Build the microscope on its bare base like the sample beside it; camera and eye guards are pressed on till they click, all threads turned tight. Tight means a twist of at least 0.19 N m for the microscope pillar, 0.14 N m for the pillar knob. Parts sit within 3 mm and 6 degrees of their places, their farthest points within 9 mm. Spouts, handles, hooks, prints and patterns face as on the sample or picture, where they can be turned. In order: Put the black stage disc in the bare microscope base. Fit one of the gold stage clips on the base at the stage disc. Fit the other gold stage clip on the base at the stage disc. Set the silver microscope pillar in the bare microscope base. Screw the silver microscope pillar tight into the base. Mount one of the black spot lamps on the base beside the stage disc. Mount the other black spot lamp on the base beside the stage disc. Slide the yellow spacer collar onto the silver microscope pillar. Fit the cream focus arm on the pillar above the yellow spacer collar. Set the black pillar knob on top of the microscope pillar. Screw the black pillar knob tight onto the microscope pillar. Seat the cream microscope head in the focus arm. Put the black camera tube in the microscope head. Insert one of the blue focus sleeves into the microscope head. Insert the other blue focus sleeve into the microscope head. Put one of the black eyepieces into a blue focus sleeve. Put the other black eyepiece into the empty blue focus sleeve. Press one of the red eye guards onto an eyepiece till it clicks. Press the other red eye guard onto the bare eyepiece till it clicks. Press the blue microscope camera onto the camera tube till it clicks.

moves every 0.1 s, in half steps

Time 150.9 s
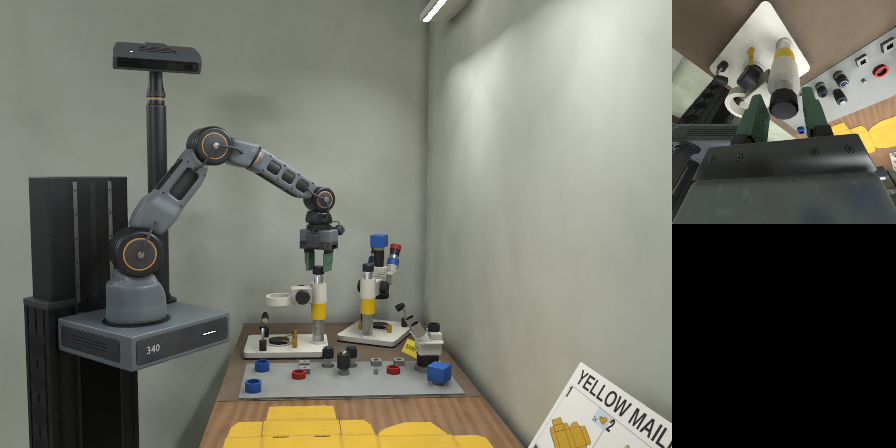C505 R489571671501600501595499469043e421487633

R500500498500386500500
R500498500500388500500
R500498500500388498500
R500500500500386498500
R500500500500386500500
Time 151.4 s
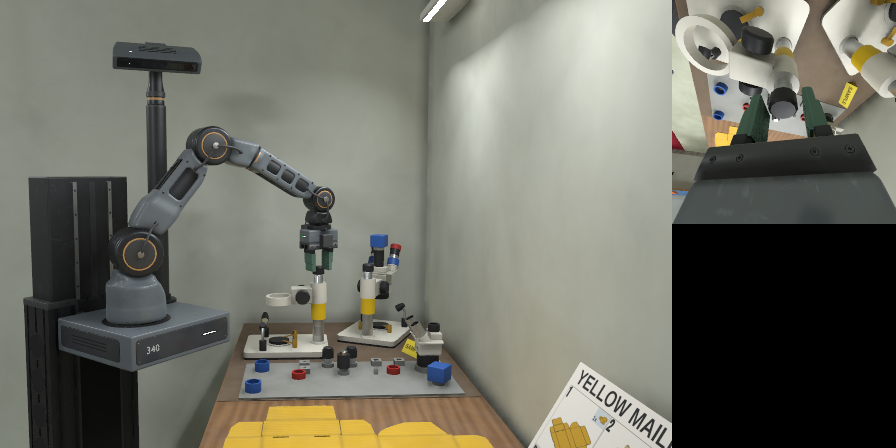C505 R489571671501600501582499558043e421487633

R500500500500386500500
R500500500500388500500
R500500498500402500500
R500500500500422500460
R500500500500456500460
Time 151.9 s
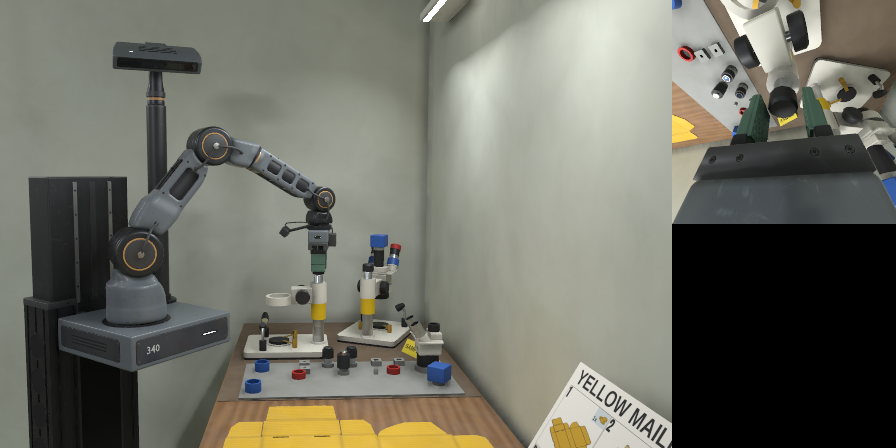C505 R489571671501600500504500600043e421487633

R498500500500484500460
hold
hold
R500498500500500500466
hold
hold
